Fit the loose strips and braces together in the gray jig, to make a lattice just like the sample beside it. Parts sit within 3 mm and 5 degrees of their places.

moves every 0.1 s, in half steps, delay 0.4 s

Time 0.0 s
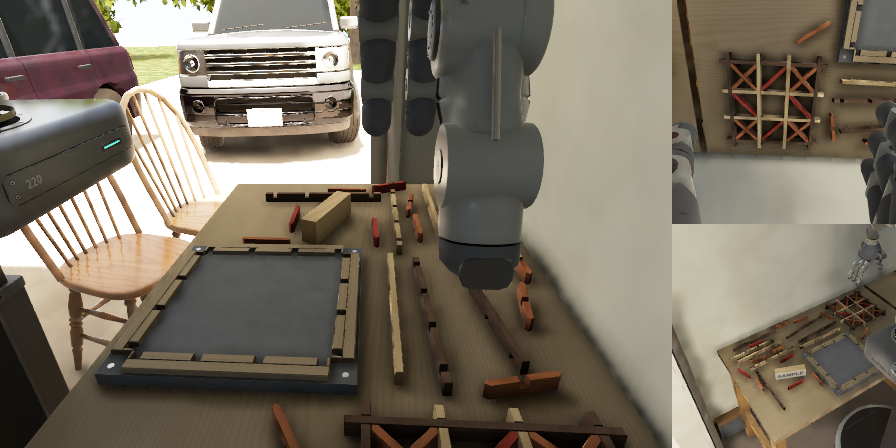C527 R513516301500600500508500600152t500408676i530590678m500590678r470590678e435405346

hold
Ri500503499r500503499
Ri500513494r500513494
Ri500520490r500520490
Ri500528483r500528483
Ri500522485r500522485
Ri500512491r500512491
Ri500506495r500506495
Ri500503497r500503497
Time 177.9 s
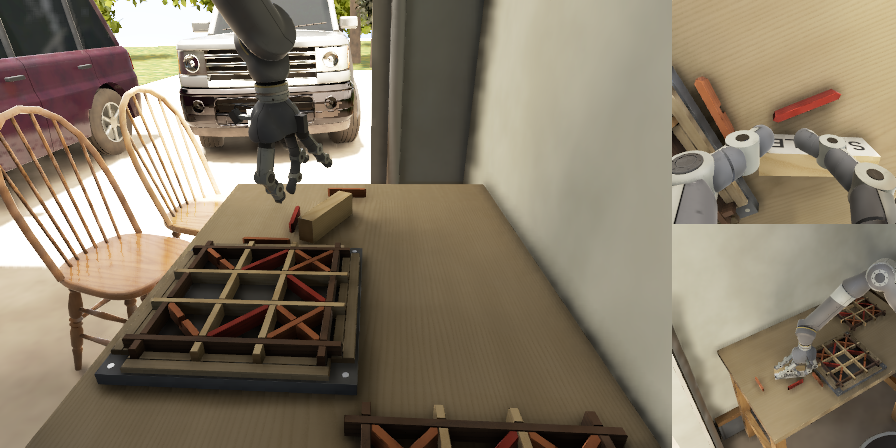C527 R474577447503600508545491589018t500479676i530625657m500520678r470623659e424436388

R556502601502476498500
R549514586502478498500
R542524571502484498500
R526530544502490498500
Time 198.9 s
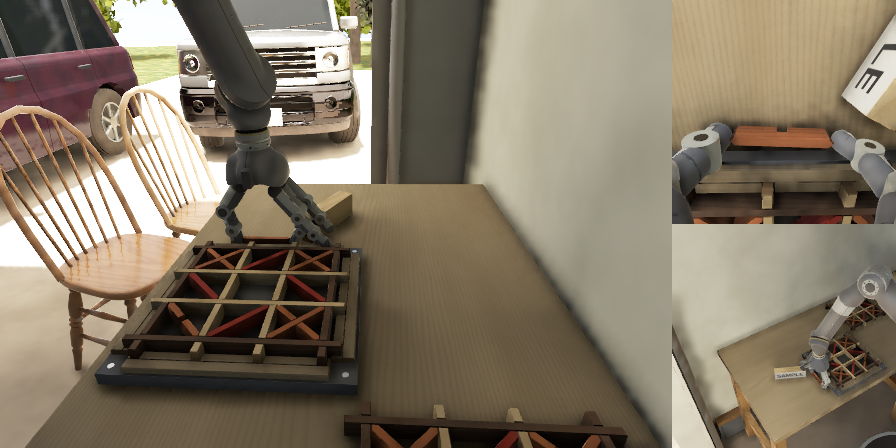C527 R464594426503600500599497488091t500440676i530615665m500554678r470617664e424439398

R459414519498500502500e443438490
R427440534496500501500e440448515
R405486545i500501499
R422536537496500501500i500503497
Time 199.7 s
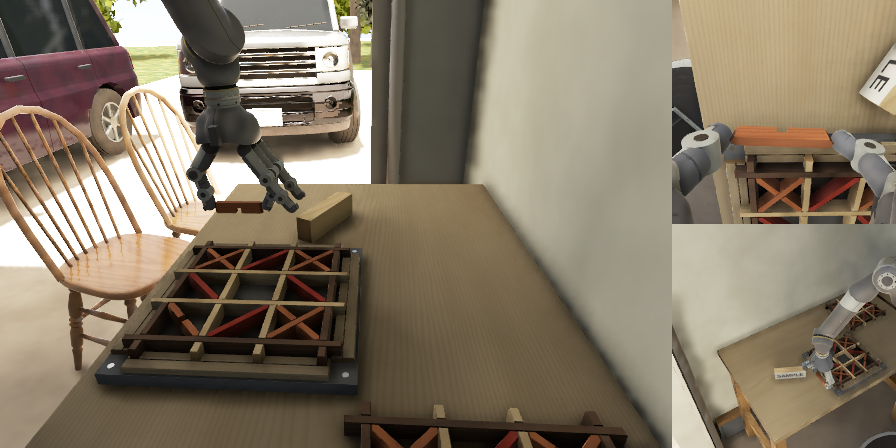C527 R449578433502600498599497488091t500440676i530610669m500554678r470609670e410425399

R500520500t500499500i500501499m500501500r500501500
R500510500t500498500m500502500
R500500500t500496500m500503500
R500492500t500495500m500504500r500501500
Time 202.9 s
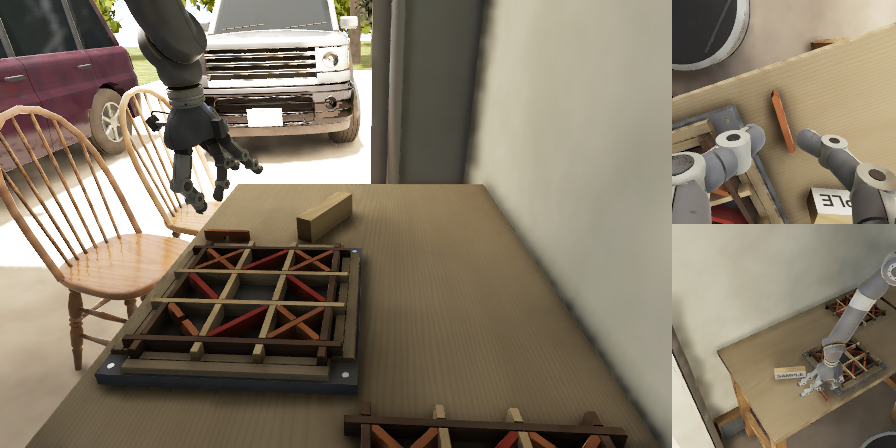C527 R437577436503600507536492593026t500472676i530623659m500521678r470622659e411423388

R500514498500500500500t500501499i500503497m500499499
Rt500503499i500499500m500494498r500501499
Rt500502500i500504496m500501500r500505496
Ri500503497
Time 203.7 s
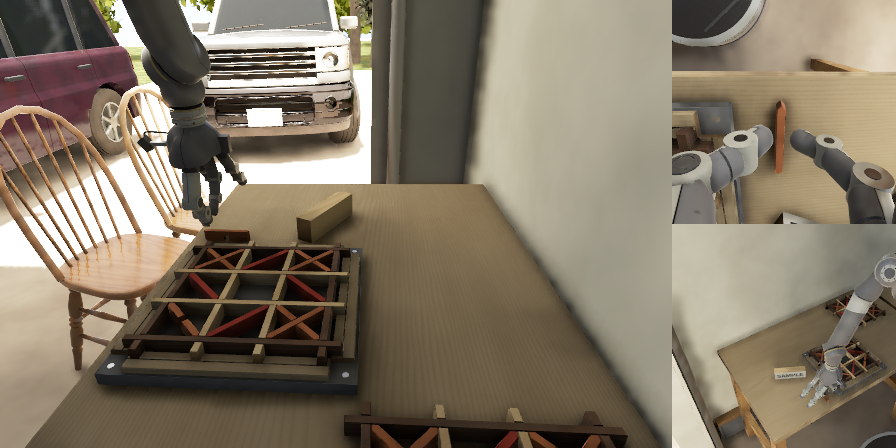C527 R435584436501600509511491599016t500478675i530619662m500517677r470621661e417428387

R506538499t500501500m500501500r500504496
R500530500i500503497m500501500
R500518500t500502501m500497501r500503497
R502508500t500504501
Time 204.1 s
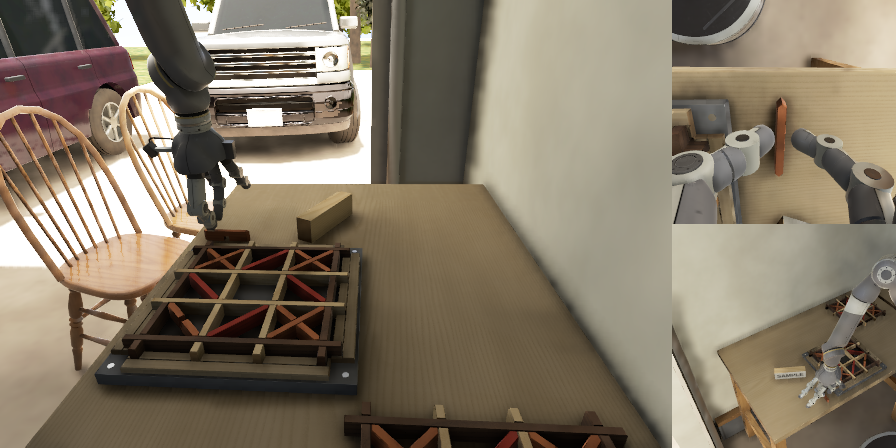C527 R438588436501600509511491599015t500479675i530620661m500517678r470622660e419431388

R500502500m500495500
R500500500t500505500m500494500
Rt500501500m500499500
Rt500503499i500498502m500495498r500502498
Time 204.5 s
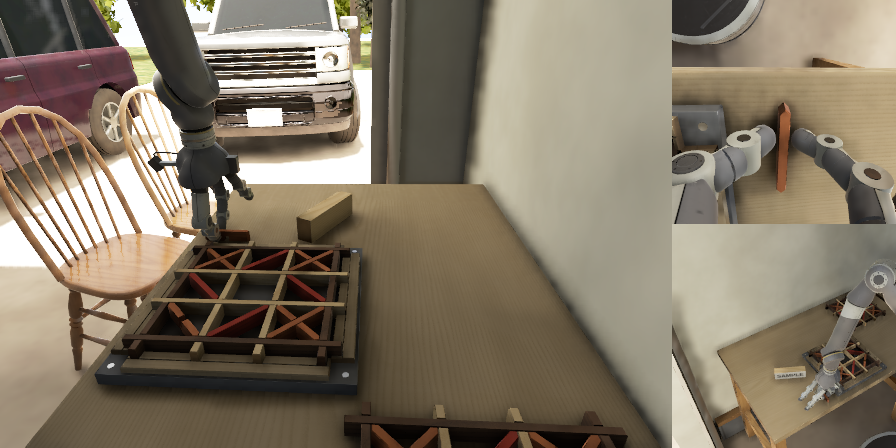C527 R438594436501600509511491599012t500480676i530624657m500516678r470621660e422435392

Rt500504498i500493506m500494497r500499501
R500498500t500505498m500492497r500497503
R500480500t500505498i500492506r500496503
R499454496i500492506
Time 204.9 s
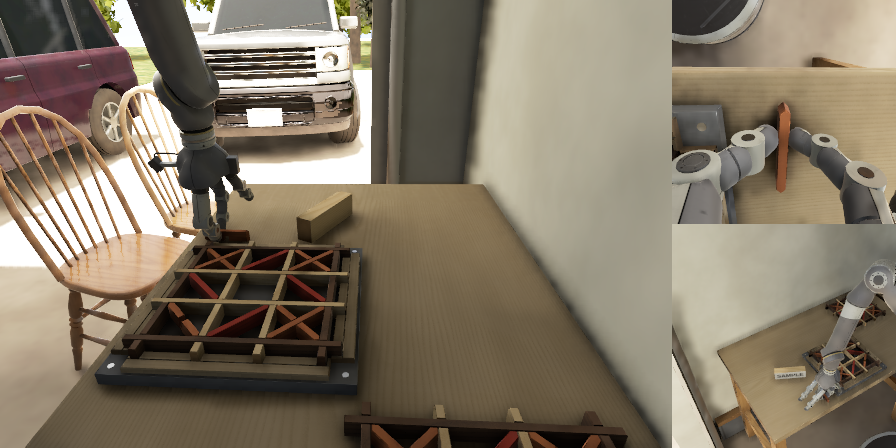C527 R438594436501600509511491599007t500483676i530625657m500514679r470621660e422435392

R501428477500494498500i500492506r500497502
R502416451500484498500i500492505r500496503
R504442413500474498500r500495503
R510478383500466498500
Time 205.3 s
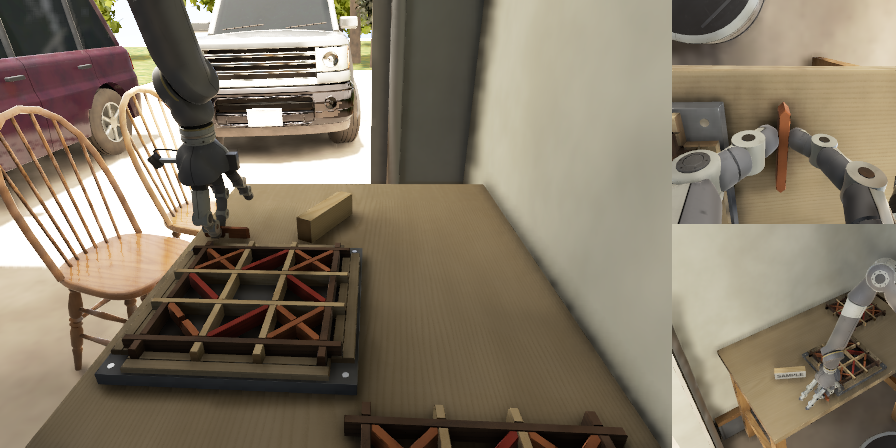C527 R438592436501600509511491599006t500484676i530618663m500513678r470617663e422434391

R514498374500462498500i500498501r500496502e485498389
R515502376502462498500r500496503e483506389
R511502379502464498500e476506397
R510500381499464496500
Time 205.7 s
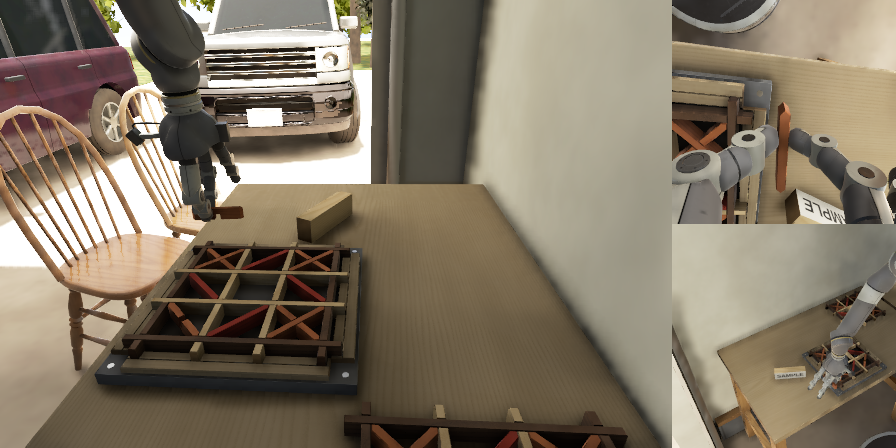C527 R439577421502600509496492600006t500484676i530608669m500513678r470612667e413423375

R508500384499464496500
R506500384502466498500r500500499
R502504383502466498500
R499510388501466496500r500500499
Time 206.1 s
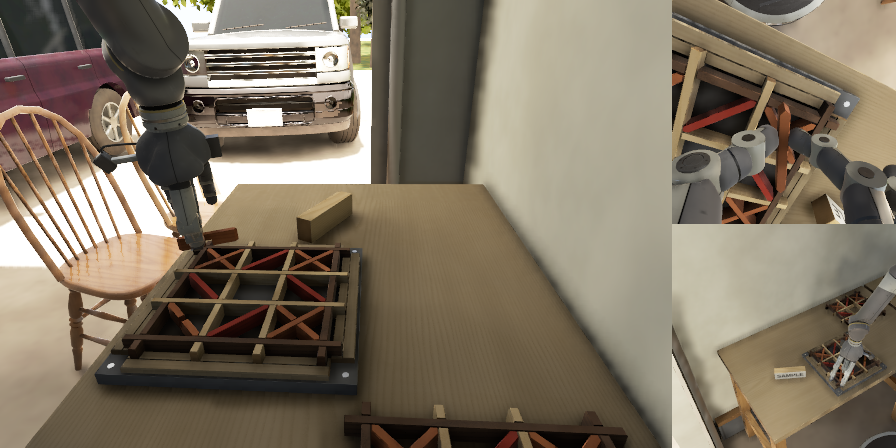C527 R442577394502599510467491594006t500484676i530607670m500513678r470608670e408423351

R498518415500474498500
R498526453500486500500
R501524484
R502512498498498498500
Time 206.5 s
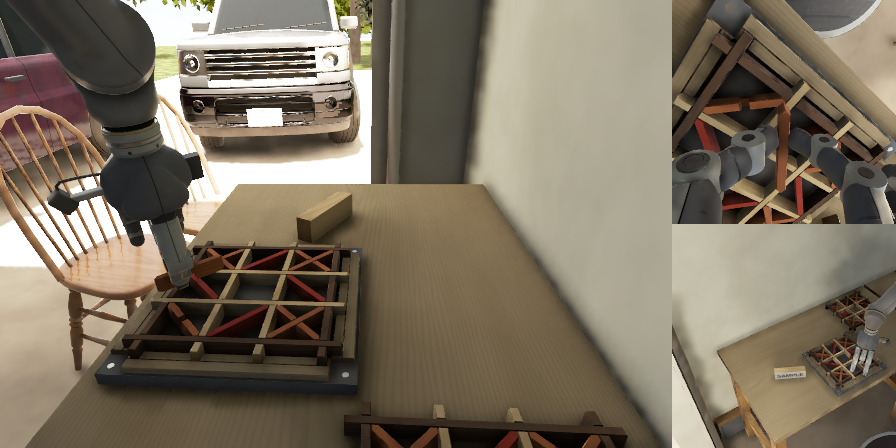C527 R443577368501599512443491582006t500484676i530606670m500513678r470607670e399426330

hold
hold
hold
R502504500
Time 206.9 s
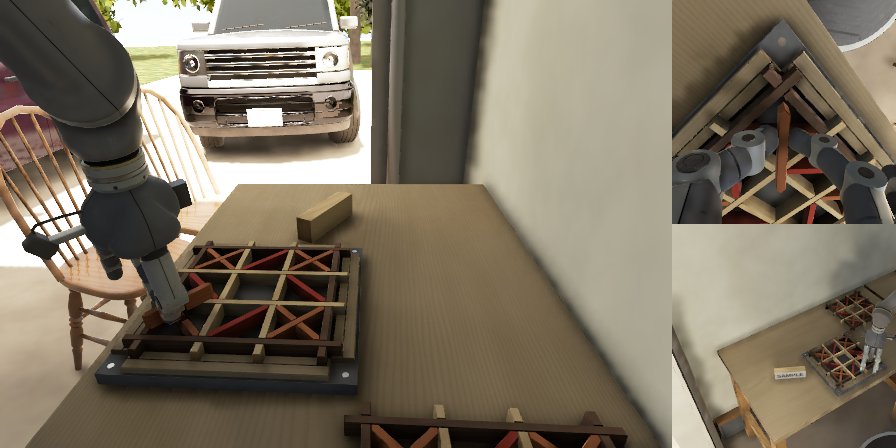C527 R442582359500599513435490575006t500484676i530606670m500513678r470607670e396431320

R500508500500500502500
R500510500
R500510498
R497508497
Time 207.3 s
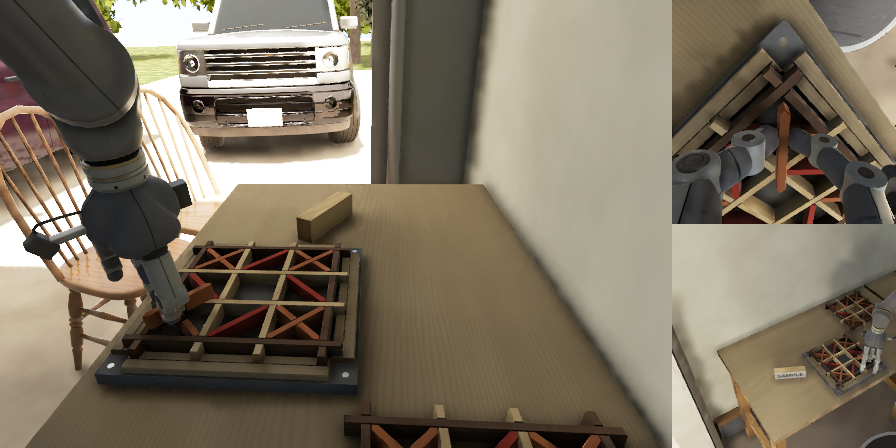C527 R442582359501599512435491575006t500484676i530606670m500513678r470607670e396431321

R495504497
R496502499497500505500
R500502500491500508500
R503504503492500510500
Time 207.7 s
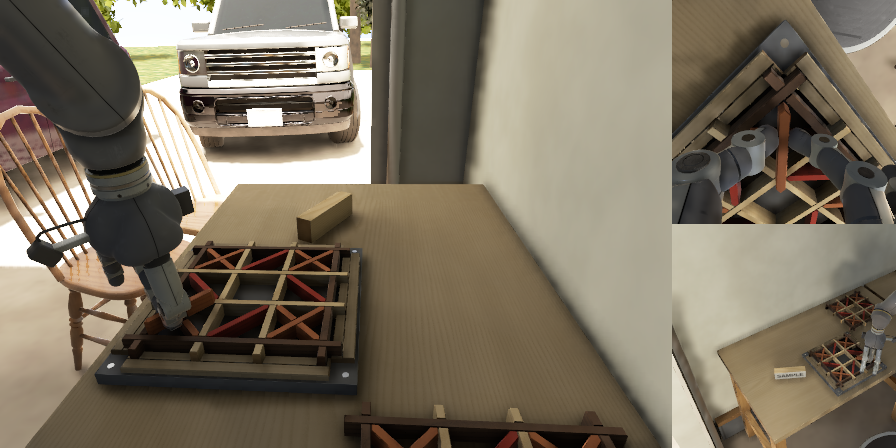C527 R442585358500599512435491575006t500484676i530606670m500513678r470607670e398433320

R503504503493500508500
R502506502
R502510502t500503499m500495498r500500501
Rt500501500m500498500r500500501
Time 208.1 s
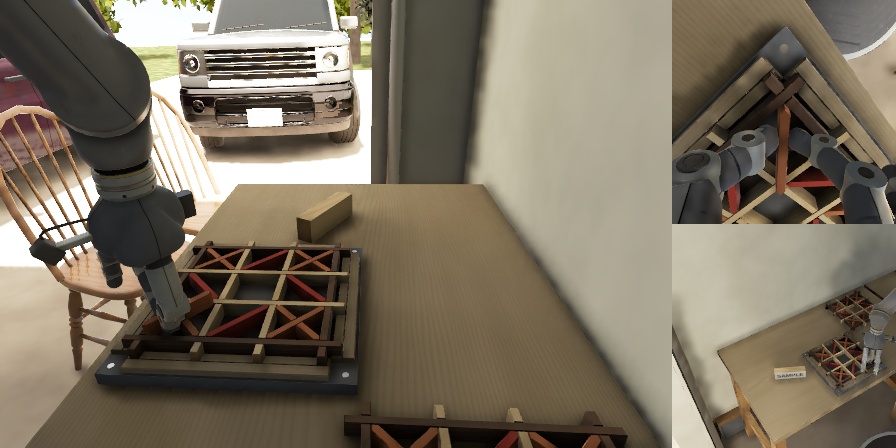C527 R442585358496600509435491575006t500484676i530606670m500513678r470607670e400433322

R500504500t500499500m500501500r500499500
Rt500498500m500502500r500499500
Rt500496500m500503500
hold
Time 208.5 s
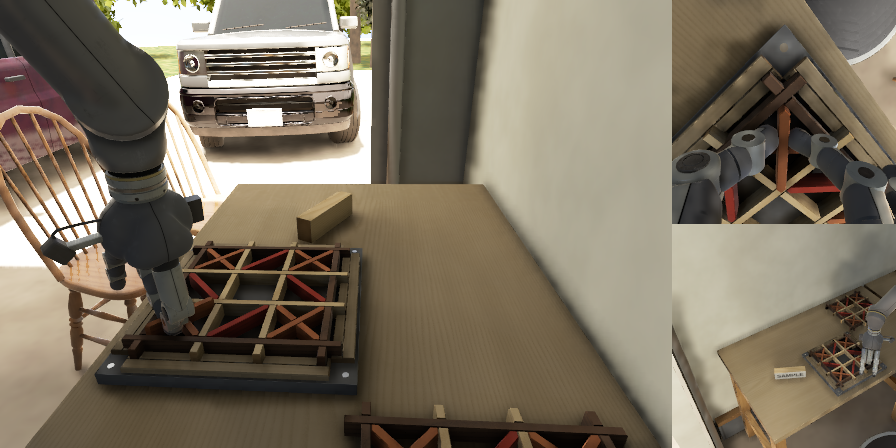C527 R442587359494600507435491576006t500484676i530606670m500513678r470607670e404434324

hold
Rt500496500
Rm500501499
Rt500495501
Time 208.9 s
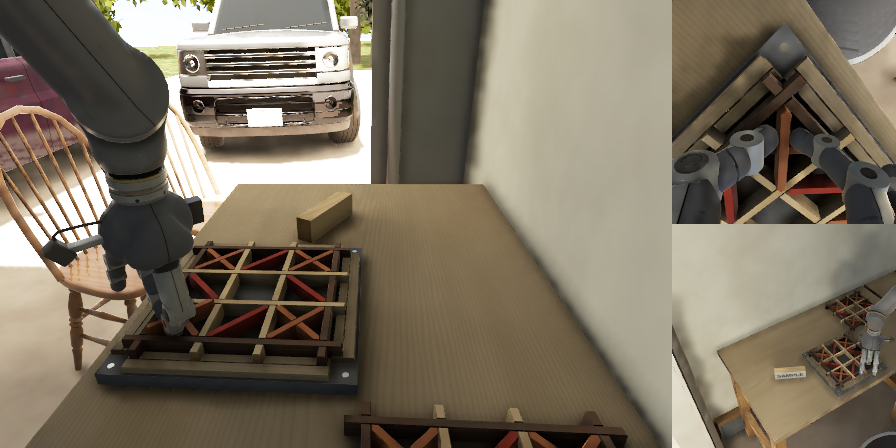C527 R442587359494600507435491576010t500482676i530606670m500516679r470606670e404435324

hold
R502496498m500501500
R502490498t500495502e492498493
R500484498t500495502
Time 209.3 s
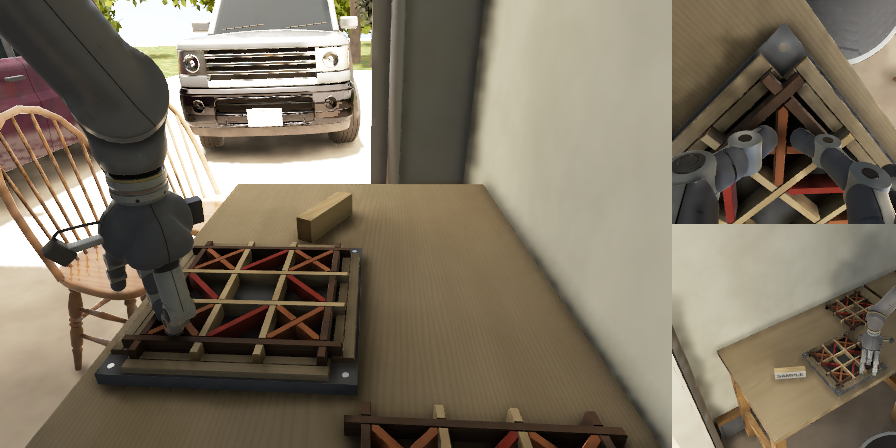C527 R442587359494600507435491575011t500482675i530606670m500516678r470606670e404435324

R500482498
R500484500t500499500
Rt500502499i500504497r500505497
Rt500503499i500511493r500511493
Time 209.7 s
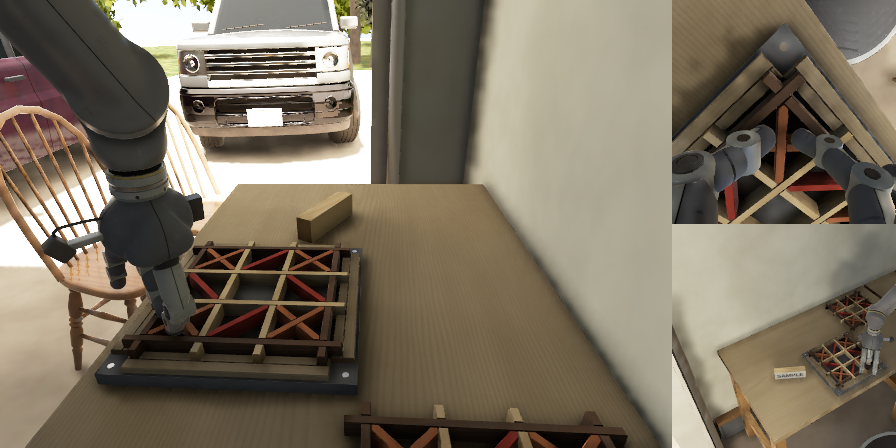C527 R443586359494600507435491576015t500479676i530606670m500517678r470606670e403434323

R500500500t500503499i500512492r500512492
Ri500510493r500511492
R500490500t500493500i500508494m500509500r500509493
R500472500t500488500i500506495m500514500
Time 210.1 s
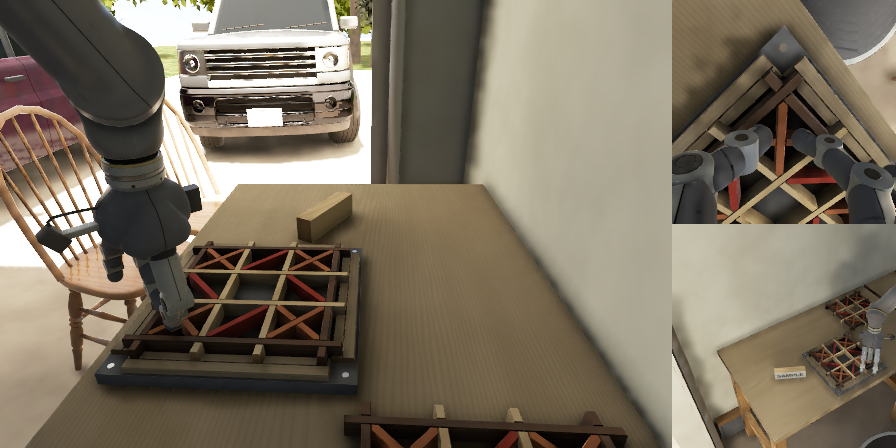C527 R442583359494600507435491576016t500478676i530608669m500517678r470608669e401432323

R500444502m500512500
R505410505i500501499
R510392508i500504496r500501499
R513392514500500502500
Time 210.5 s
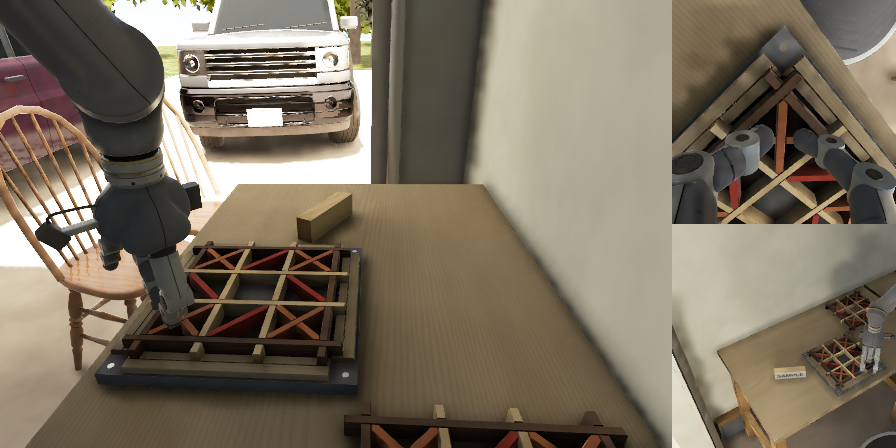C527 R443582359494600507435491576021t500477676i530622659m500521678r470622659e400432323

R513410514i500504496
R512438510i500504496e468480513
R508466507
R504488501
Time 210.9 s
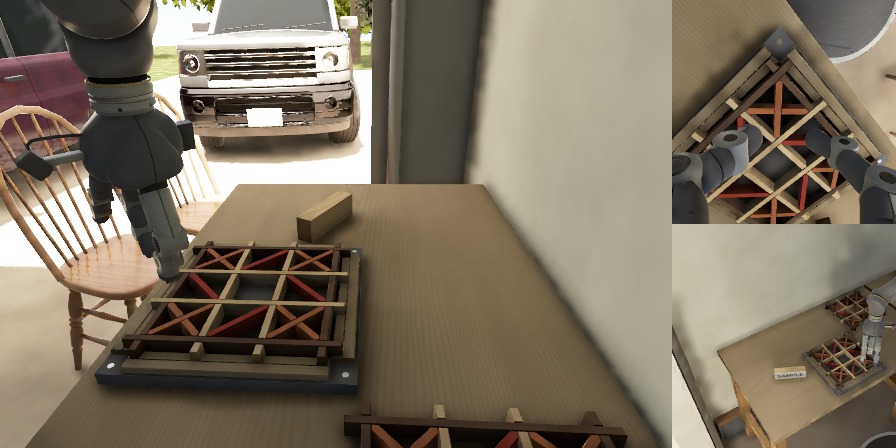C527 R444561360494600506435491576039t500468676i530622660m500530678r470624657e388422327

hold
R500500500
hold
hold
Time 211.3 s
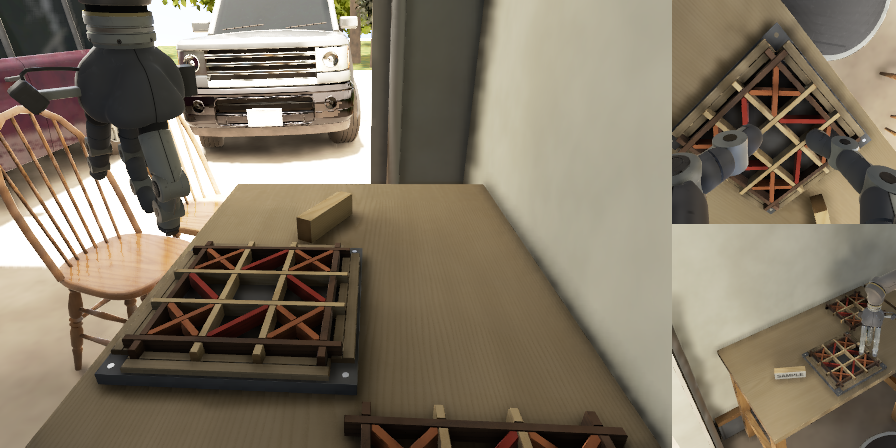C527 R446550362494600506435491576040t500468676i530622660m500530678r470625657e381416331

hold
hold
hold
hold
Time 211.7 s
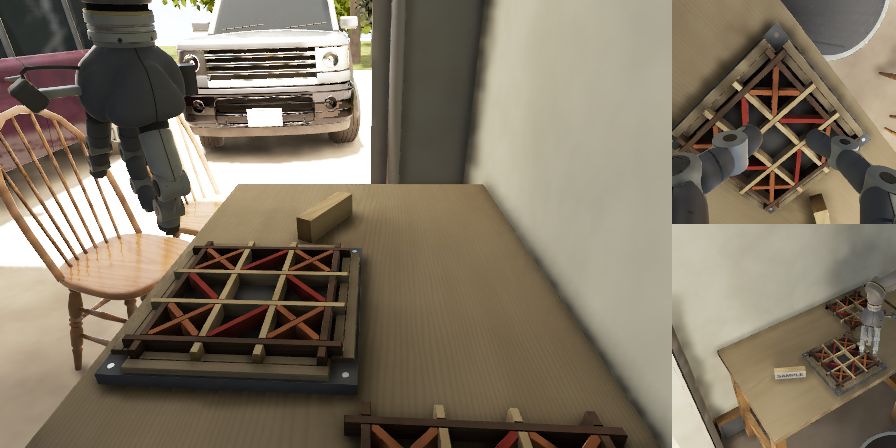C527 R446550362493600507435491576040t500468676i530622660m500530678r470625657e381416331

hold
hold
hold
hold
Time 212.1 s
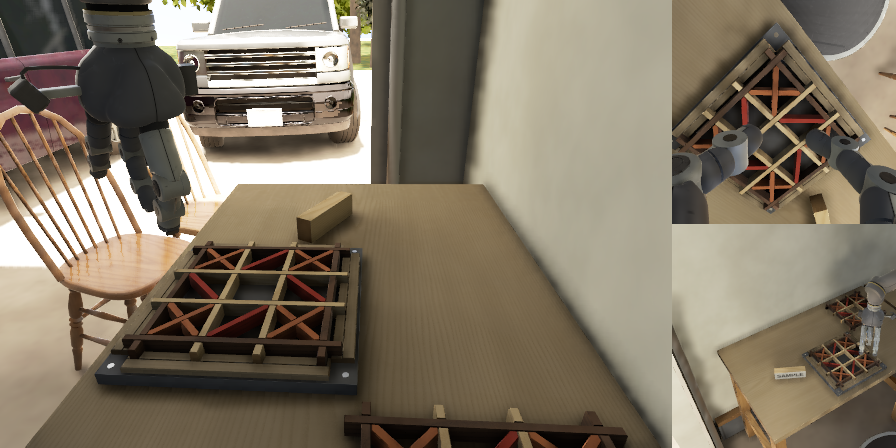C527 R446550362493600507435491576040t500468676i530622660m500530678r470625657e381416331

hold
hold
hold
hold
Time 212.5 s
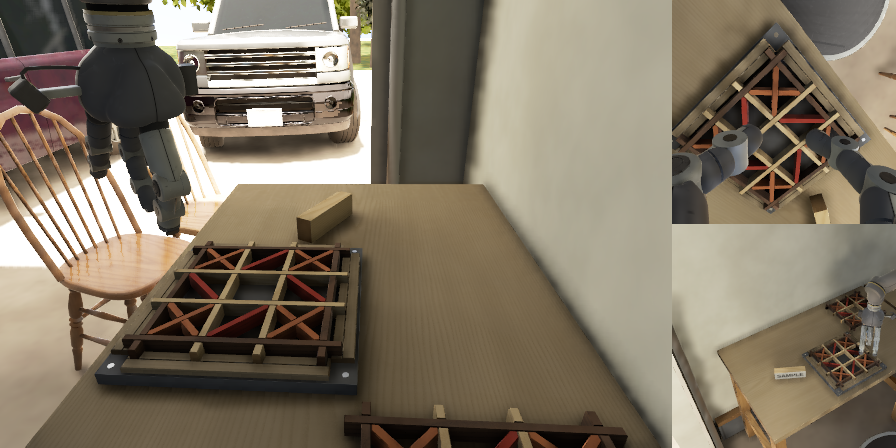C527 R446550362493600507435491576040t500468676i530622660m500530678r470625657e381416331

done
